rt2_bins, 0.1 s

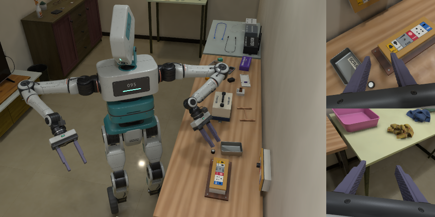R 476 -348 235, 79 29 -54, 35 -94 0, 70. L 428 392 135, 58 38 -73, 55 -84 0, 48. Base. Camera 1629 -242 1339, -78 22 -59, 28 96 -2

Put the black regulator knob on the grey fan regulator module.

0 128 128 128 128 128 128 116 120 129 120 131 123 142 160 128 128 128
